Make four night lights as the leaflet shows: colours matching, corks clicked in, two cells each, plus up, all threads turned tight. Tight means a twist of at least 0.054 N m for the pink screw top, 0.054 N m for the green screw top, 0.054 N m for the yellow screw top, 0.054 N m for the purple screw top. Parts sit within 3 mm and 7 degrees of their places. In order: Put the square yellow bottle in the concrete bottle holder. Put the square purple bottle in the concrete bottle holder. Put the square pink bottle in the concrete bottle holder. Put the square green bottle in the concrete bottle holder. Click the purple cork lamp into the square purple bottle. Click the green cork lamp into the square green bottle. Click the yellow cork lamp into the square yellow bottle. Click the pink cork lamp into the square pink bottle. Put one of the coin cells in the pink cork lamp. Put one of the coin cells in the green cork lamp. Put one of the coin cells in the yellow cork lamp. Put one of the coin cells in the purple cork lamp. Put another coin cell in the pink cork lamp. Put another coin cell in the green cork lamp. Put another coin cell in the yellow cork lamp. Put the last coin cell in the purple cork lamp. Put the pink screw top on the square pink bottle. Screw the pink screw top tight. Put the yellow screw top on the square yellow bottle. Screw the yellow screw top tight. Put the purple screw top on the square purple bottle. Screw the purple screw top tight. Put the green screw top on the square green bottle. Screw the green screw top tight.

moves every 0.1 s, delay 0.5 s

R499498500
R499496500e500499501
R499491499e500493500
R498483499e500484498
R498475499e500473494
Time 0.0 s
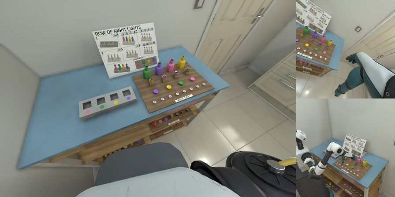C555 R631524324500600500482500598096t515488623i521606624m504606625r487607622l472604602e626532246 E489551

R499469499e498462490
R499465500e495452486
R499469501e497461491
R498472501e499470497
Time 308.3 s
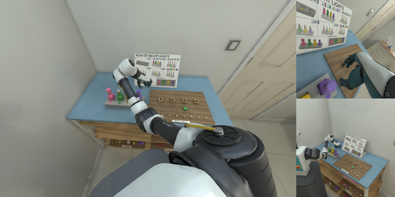C549 R498625388500600500590500544042t515518624i524575626m506575625r490540566l478540559e503607308 E468549

R553518487
R552518483
R550517478
R549517474
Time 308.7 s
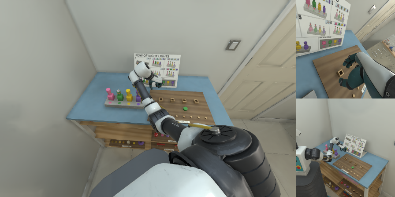C549 R518633392500600500590500545042t515518624i524575626m506575625r490540566l478540559e519613309 E468549

R548516471
R546515470
R546516469
R544516469
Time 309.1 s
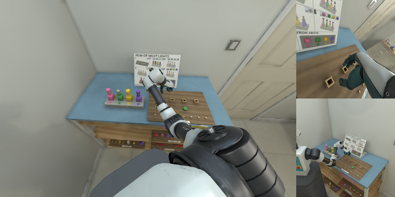C549 R539641388500600500590500544042t515518624i524575626m506575625r490540566l478540559e539620305 E468549

R542518470
R535517475
R522516484
R510512493
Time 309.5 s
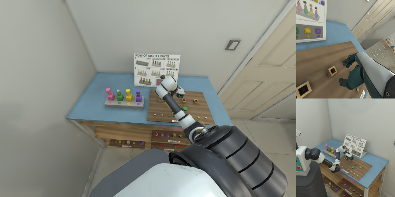C549 R556647380500600500590500545042t515518624i524575626m506575625r490540566l478540559e565621294 E468549

R502507498
hold
hold
hold
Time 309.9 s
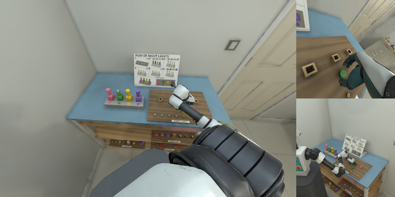C549 R573654368500600500590500545042t515518624i524575626m506575625r490540566l478540559e591609285 E468549

R499499500
hold
hold
hold
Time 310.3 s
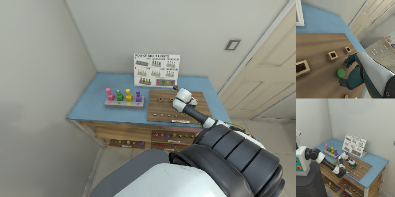C549 R577659365500600500590500544042t515518624i524575626m506575625r490540566l478540559e594607283 E468549

hold
hold
R498499501
hold
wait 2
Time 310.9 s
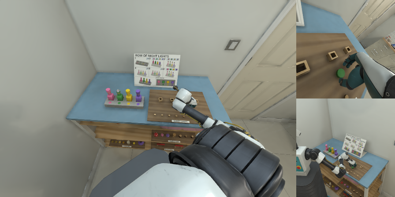C549 R577659366500600500590500544042t515518624i524575626m506575625r490540566l478540559e594607283 E468549

R499503500
R499508500
R498511500
R498510500t500505500i500493500m500494500
R499506500t500511500i500488500m500488500
